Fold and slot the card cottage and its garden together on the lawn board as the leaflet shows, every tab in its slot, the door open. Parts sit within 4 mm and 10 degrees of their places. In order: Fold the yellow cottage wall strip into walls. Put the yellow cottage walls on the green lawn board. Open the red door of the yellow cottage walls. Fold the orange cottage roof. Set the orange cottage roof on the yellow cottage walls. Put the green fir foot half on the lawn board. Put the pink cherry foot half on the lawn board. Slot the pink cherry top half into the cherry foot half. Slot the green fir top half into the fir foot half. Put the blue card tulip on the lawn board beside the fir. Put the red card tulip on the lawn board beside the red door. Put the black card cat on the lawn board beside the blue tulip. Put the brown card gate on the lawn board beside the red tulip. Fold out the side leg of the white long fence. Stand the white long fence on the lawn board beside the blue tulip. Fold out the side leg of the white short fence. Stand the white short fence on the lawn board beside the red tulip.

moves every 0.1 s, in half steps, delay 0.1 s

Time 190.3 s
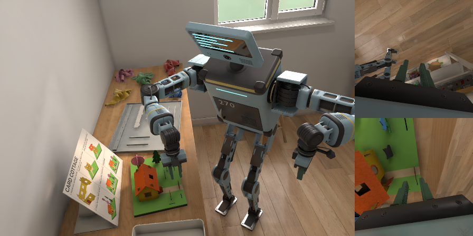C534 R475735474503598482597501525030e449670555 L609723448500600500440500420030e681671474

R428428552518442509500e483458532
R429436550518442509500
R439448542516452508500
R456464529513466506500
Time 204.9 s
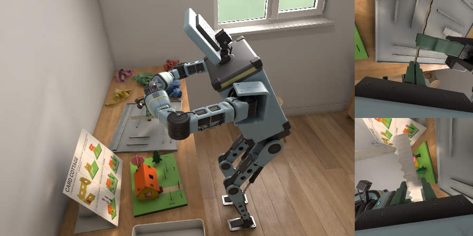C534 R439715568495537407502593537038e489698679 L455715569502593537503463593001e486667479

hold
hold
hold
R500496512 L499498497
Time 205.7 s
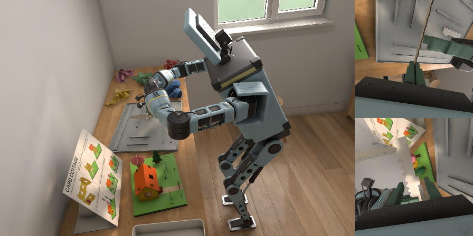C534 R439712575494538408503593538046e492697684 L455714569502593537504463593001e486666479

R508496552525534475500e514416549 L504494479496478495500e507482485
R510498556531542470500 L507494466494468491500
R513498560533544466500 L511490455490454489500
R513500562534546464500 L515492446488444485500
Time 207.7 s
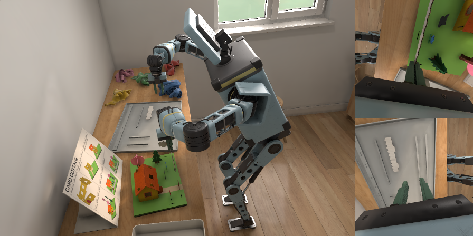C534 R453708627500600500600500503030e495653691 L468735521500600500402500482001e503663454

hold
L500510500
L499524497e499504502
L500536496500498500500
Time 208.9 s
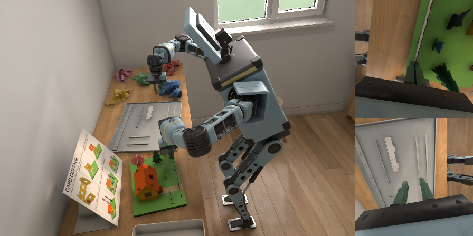C534 R453708627500600500600500503030e495653691 L469749519500600501402500480001e503670454

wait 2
L500504500
L501508498
L501512498498500499500
L500514500
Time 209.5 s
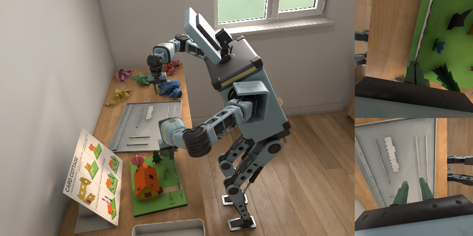C534 R453708627500600500600500503030e495653691 L469750519500600501402500480001e503670454

L500514500
L500514500
L500512500
L500510500
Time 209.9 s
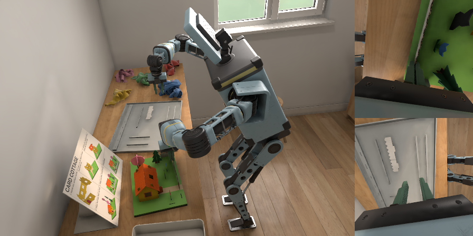C534 R453708627500600500600500503030e495653691 L469753519500600500402500480001e503672455

hold
hold
L502510501
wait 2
L502510501498500499514
L502510501498500499509
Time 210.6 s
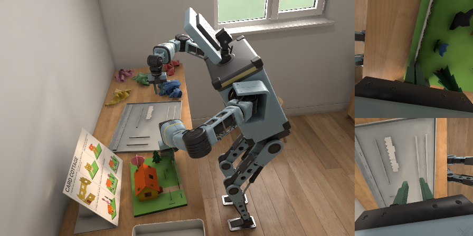C534 R453708627500600500600500503030e495653691 L469753519500600501402500480001e503672455

hold
R500498500
R495508508500500500518 L500486500
R484526525500502500500 L500464500e502476497
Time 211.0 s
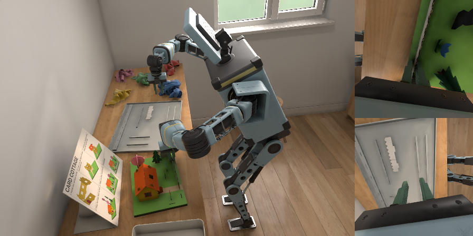C534 R453708627500600500600500503030e495653692 L469754519500600500402500480010e502672455

R471544543500504500500 L498438499e507464493
R461556558500506500500 L498420499e511460490
R457562565500506500500 L500414500500500500520
R454566566500506500500 L500422500
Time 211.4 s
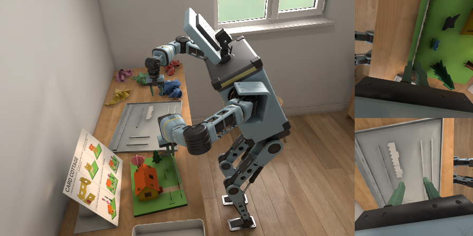C534 R447716636500600500600500500048e496657694 L469742519500600500402500480010e504665454

R453566568500508500500 L500438500
R455568569500508500500 L500458500
R455564564499506502500 L500476500
R460556557501504503500 L500490500
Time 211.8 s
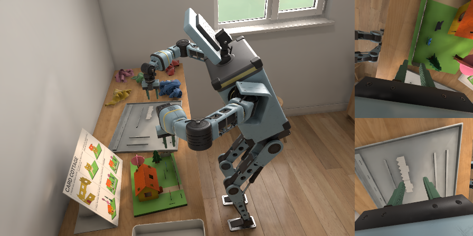C534 R437731651501600500600499495048e497665697 L469728519500600500402500480030e506660453

R470546545502504501500
R478532531
R487518518500502500500
hold
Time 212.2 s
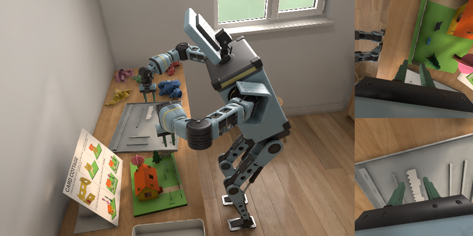C534 R430742661500600500600500492048e496670696 L469726519500600500402500480030e506659452

R499500502
hold
hold
hold
R500524500
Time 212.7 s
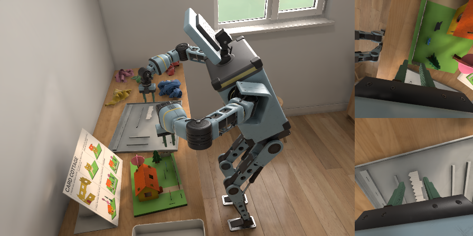C534 R430742662500600500600500492048e496671696 L469726519500600500402500480030e506659453

R498548499
R498554499e492516490
R500544500
R500536500
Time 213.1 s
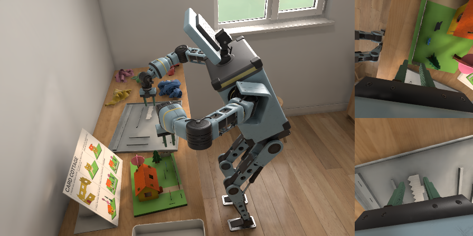C534 R429751662501600500600499492048e495673694 L469727519500600500402500480030e506659453

R500530500
R500516500
hold
hold
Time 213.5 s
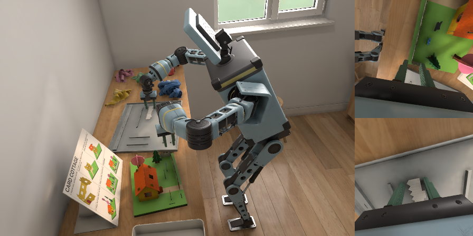C534 R429756662500600500600500492048e494676693 L469726519500600500402500480030e506659453

R500502500500500500460
R500502500500500500460
R502502501500500500460
hold
hold
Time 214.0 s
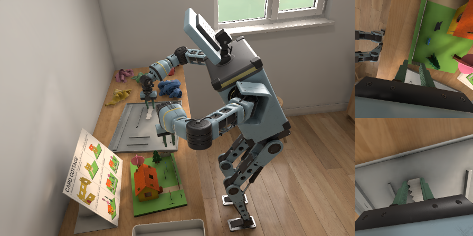C534 R429756662500600500600500492031e494676694 L469726519500600500402500480030e506659453

hold
R500476500 L499498506502514504520
R501450498 L498494515504530505500
R499440490496496502500 L498490522507540507500e499496502
R502448478494490506500 L499490525508546510500e502492501
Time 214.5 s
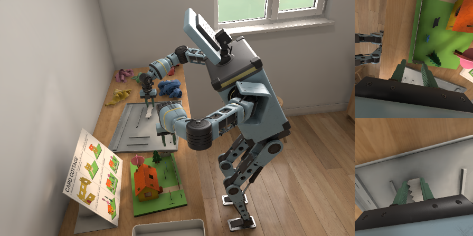C534 R430751662500600500600500491031e495674695 L468726520498600502400498491048e506660452

R504454448486478515500 L499490525508552510500
R504458413477464526500 L496490528508554510500
R514474394472454530500 L500496531509556508500
R513464384469450535500 L497486531510556511500
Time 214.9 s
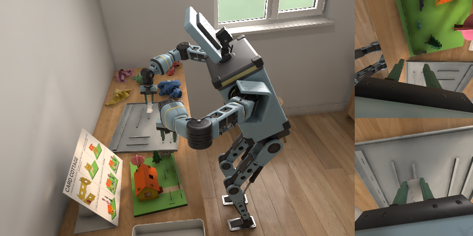C534 R430741650490599489599511508031e498670698 L468724526493599510404491528050e506659453

R514464379466450536500 L498488529510556511500
R516462376466448536500 L501490529510556511500
R518462377466448536500e497514501 L501490529508556510500
R518460377465448537500e490516494 L499488528508556510500e495500504
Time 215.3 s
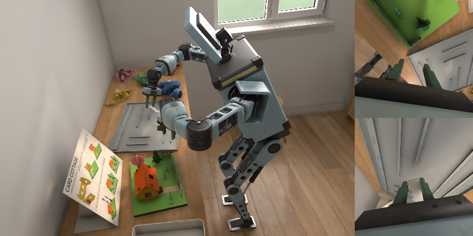C534 R434732621474586456580545540031e500673700 L468721534492597522430479568050e505662453

R519460378465448537500 L501488529510556511500e495498504
R519454378467448538500 L500484531510554511500e495500504
R524462378468450537500 L501492529508554510500e491508506
R523458380466450536500 L499488528508552510500e490506508
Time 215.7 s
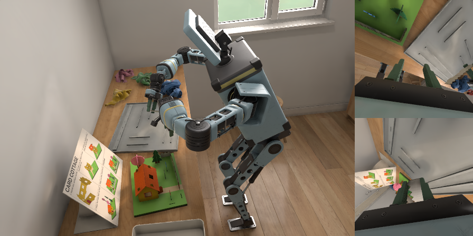C534 R438723595475564427544574550031e496680695 L468718540495595531465469589050e504662454

R524468393468452532500 L502494523507546507500e491510506
R521464405472458530500 L500490519507538507500e492504509
R516474428479468522500 L502494515504530505500
R511484452486480515500 L501498510502522504500
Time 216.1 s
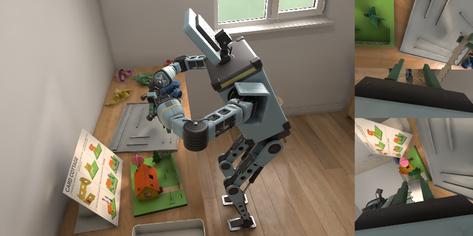C534 R443715572491542410510591541031e491692684 L468716545500593537498463593050e501663456

R506492478492490509500 L501500506
L501498503502502501500
hold
R500502500 L500500500500500500500
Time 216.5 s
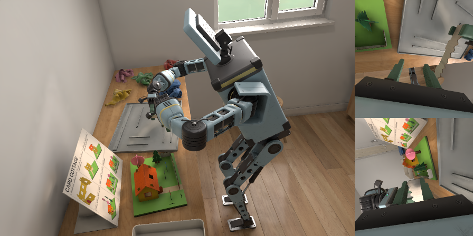C534 R444714568495537407502593537031e490695682 L468716546502593538505462593050e501663456

hold
hold
hold
L513506525498502499500
L527512552
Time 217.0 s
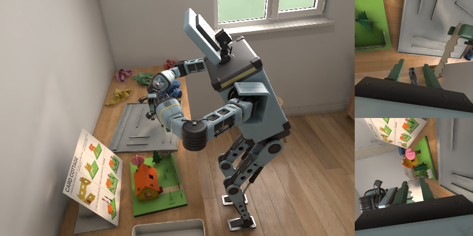C534 R444714568495537407502593537031e490695682 L468716546502593538505462593050e501663457

R500500500 L527510566497502501500
L520502566497502501500e462488554
L505490564e465484553
L487482558e469484554
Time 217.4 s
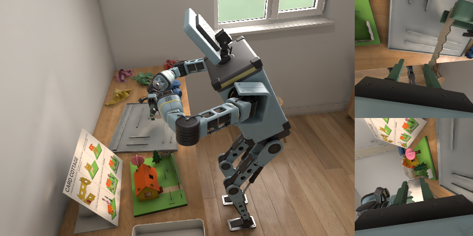C534 R444714568495537407502593537031e490695682 L473717561503594535507465593050e492661469

L469484549
L454486540
L446494523
L441498508
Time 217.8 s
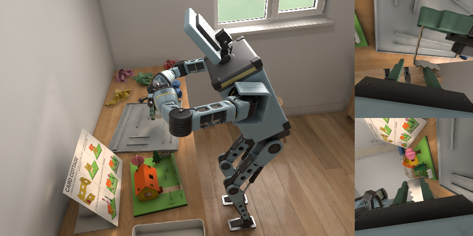C534 R444714568495537407502593537031e490695682 L466714571503593535507464593050e487661479

L448504496
L459504494
L477502495
L492500497
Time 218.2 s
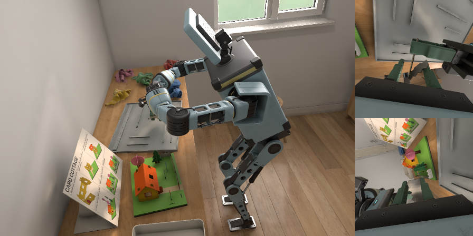C534 R444714568495537407502593537031e490695682 L456715570503593536507464593050e486662480

hold
L500500500500500500460
L500500500500500500460
L500500500500500500465
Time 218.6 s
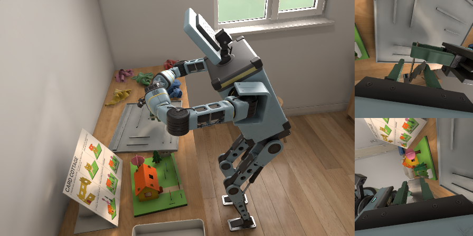C534 R444714568495537407502593537031e490695682 L455715570503593536506464593045e486662481

hold
hold
L500500500500500500497
hold
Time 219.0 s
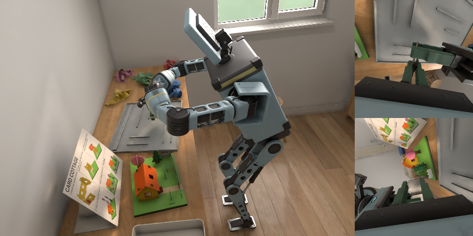C534 R444714568495537407502593537031e490695682 L455715570503593536506464593010e486662481

hold
hold
L500500500500500500504
hold
L500500500500500500497
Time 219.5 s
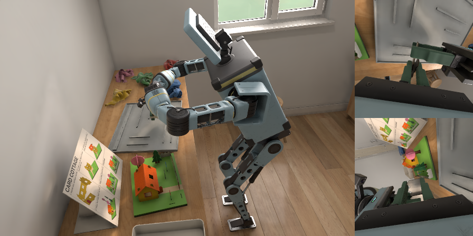C534 R444714568495537407502593537031e490695682 L455715570503593536507464593013e486662481

L500500500500500500540
L500500500500500500540
L500500500500500500540
L500500500500500500540
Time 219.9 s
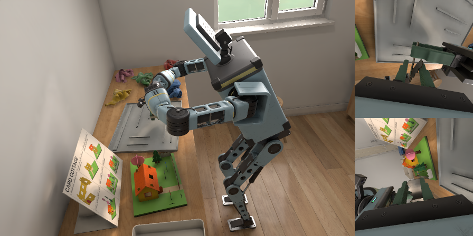C534 R444714568495537407502593537031e490695682 L455715570503593536507464593037e486662481

L500500500500500500540
L500500500500500500540
L500500500500500500537
hold
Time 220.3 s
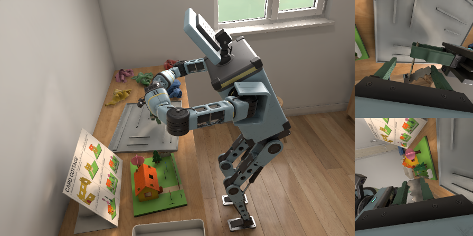C534 R444714568495537407502593537031e490695682 L455715570503593536507464593102e486662481

hold
hold
hold
L499502497
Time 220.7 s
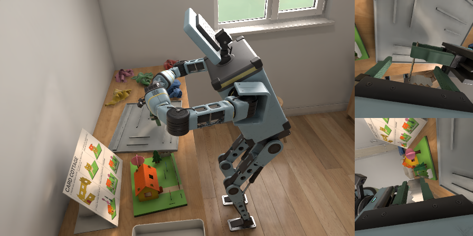C534 R444714568495537407502593537031e490695682 L455715570503593536507464593110e486662481

L499502494500500500460
L500502496500500500460
L501500498500500500460
L500500500500500500460
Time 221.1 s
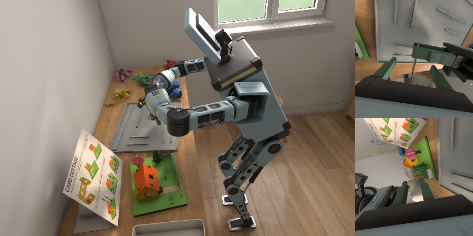C534 R444714568495537407502593537031e490695682 L455715569503593536507464593081e486663480

L500500500500500500460
L500500500500500500460
L500500500500500500460
L500500500500500500469
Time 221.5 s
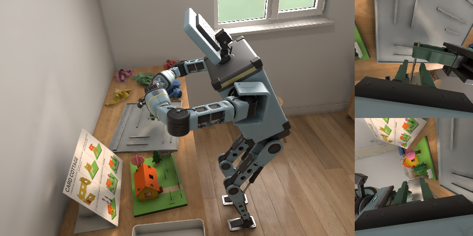C534 R444714568495537407502593537031e490695682 L455715569503593536507464593024e486663480

hold
hold
hold
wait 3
R500500500500500500517
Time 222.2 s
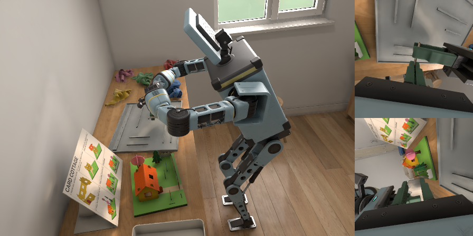C534 R444714568495537407502593537031e490695682 L455715569503593536506464593001e486663480

hold
hold
hold
R502496513 L498498499
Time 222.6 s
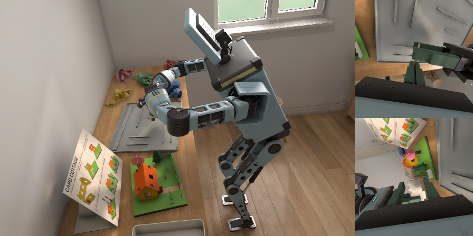C534 R444714568495537407502593537048e490695682 L455715569503593536507464593001e486663480

R502486534 L499494497
R502482550505504496482 L500490496
R504484554508510491500 L503488492
R502490553515522483500 L504492482
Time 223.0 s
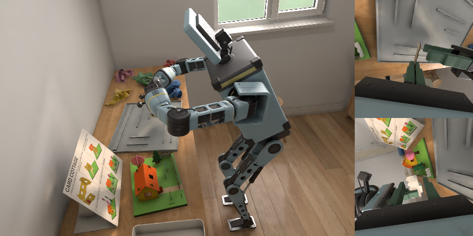C534 R444711576493539408505592539040e493693687 L455713569503593536507464593001e486662479

R502496553525534475500 L509496466497498501500
R503498556531542470500 L517498447496496500500e521486462
R505500560533546469500 L523500425494494499500
R508500564534548467500 L528500409491494499500
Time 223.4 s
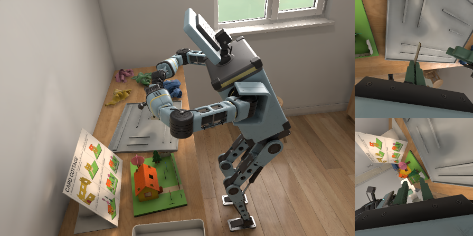C534 R445710588480558421533580550030e496679696 L458712559502594534505466594001e489661473

R508500566535550463500 L531500397489494498500
R509500569536552461500 L534498389489494498500
R511498570538552462500e495446492 L534500385489494498500e571494427
R512498571538552462500 L534500385489492498500
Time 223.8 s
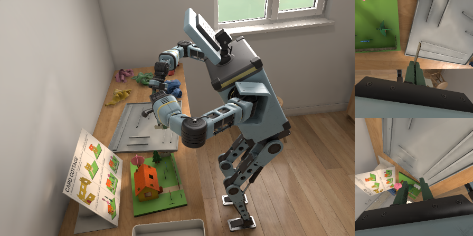C534 R448710605474584453575548546030e498663698 L466712533501597526499474597001e505660453

R514496572538554462500 L535498387489492498500
R517496572538552462500 L535498387489494498500
R518494565535548463500 L536498386488494500500
R516494557533544466500 L536498386488494500500
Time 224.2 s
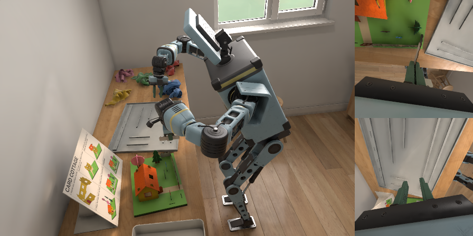C534 R450709619485597482595519524030e497657695 L473712511501598520494480598001e519661443

R514494542525532475500 L533498386488492497500
R510496525515520483500e492486486 L533500386488492497500
R506500513508510491500e496486491 L530502387489494498500
R502500504e499494497 L525506391489494498500
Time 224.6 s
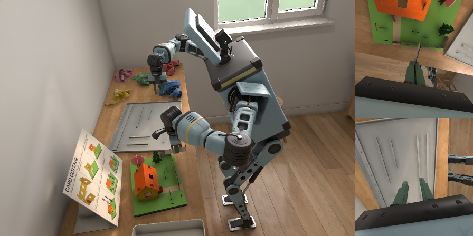C534 R453708627499600500600501504030e495652691 L481712483501599511488489599001e543666432

L512518397488494500500
L497534406491494499500
L479550416493494500500
L465564427493494500500
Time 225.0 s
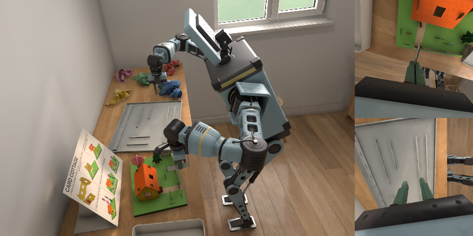C534 R453708627500600500600500504030e495652691 L482717465501600506484495599001e551668430

L457568436493496500500
L455566447494498501500e470500503
L465552462494498501500
L476532474
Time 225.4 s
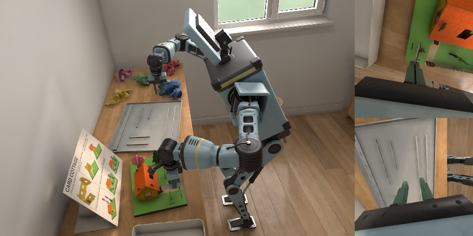C534 R453708627500600500600500504030e495652691 L474732451501600501481499598001e548670431

L489518488
hold
hold
hold
hold
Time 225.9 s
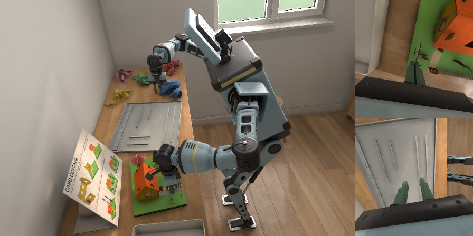C534 R453708627500600500600500504030e495652691 L472735449501600500481500598001e546670431

L497510501500498500500
L497522501
L499536502
L499542502
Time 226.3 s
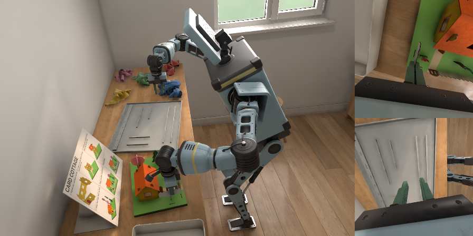C534 R453708627500600500600500504030e495652691 L471739449501600500480500598001e545671432

L499544502
L500540500499498502500
L500532500
L499520502
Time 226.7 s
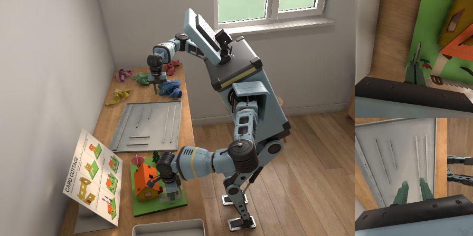C534 R453708627500600500600500504030e495652691 L471747449500600499479501598001e543672432

L499510502
hold
hold
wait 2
L501504498503500499500
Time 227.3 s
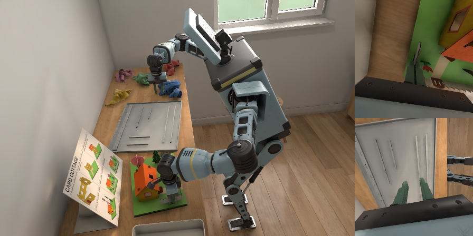C534 R453708627500600500600500504030e495652691 L471749449500600499479501598001e543673432

L501508498504500498500
L503510499
L501512498
L500514500
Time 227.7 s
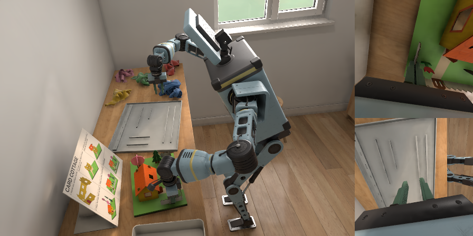C534 R453708627500600500600500504030e495652691 L471751449501600501479499598001e542673432

L500516500
L500512500
L500510500
hold
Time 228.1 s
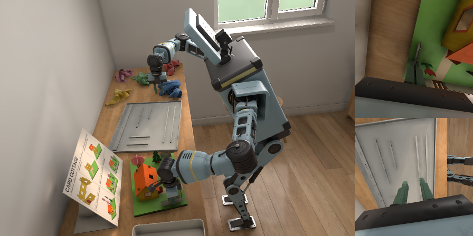C534 R453708627500600500600500504030e495651691 L471753449501600501479499598001e542673432

hold
hold
L500510500500500500514
L500510500500500500509
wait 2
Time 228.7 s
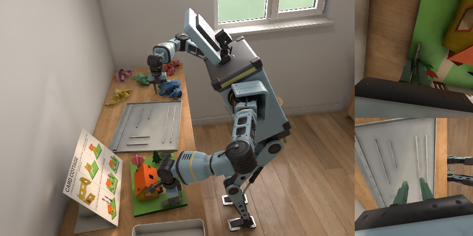C534 R453708627500600500600500504030e495652691 L471754449501600501480499598013e542674432

L502484501
L500458500
L500432500500496500520
L503418502500490500500
